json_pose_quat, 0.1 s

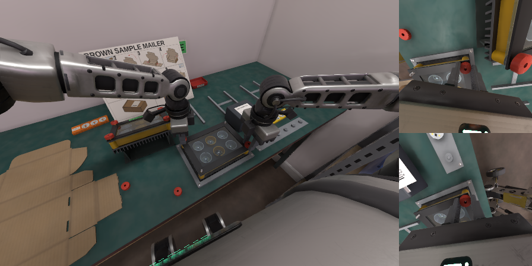R 297 -298 73, 0 0 -100, -100 4 0, 25. L 412 -89 76, 0 0 -100, 96 -28 0, 24. Base. Head -23 50. Camera 111 -30 459, 59 -25 -77, -39 -92 0
{"right": {"position": [0.297, -0.298, 0.073], "rotation": [0.000, 0.693, -0.721, -0.003], "gripper": 0.025}, "left": {"position": [0.412, -0.089, 0.076], "rotation": [0.001, 0.800, 0.600, -0.001], "gripper": 0.024}, "base": [0.000, 0.000, 0.000], "head": [-0.396, 0.871]}

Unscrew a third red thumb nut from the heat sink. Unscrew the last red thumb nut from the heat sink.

{"right": {"rotation": [0.001, 0.854, -0.521, -0.003], "gripper": 0.019}, "left": {"gripper": 0.019}}
